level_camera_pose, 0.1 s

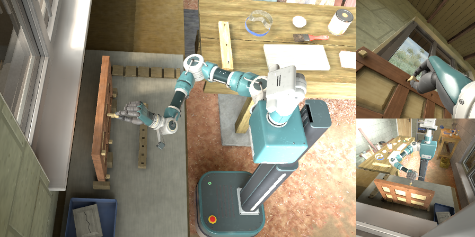R -105 1304 750, -100 1 -1, -1 -100 0, 3, tips 15 33 124, 16 57 125, 6 44 68, -9 40 60, -19 35 59. Base. Camera 1615, 8 86 50, 100 -10 0
R474826437400501499499400500003t500500500i500500500m500500500r500500500l500500500 B500500500

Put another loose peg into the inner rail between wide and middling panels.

R474826437400501499499400501000t504527489i506472486l501500500
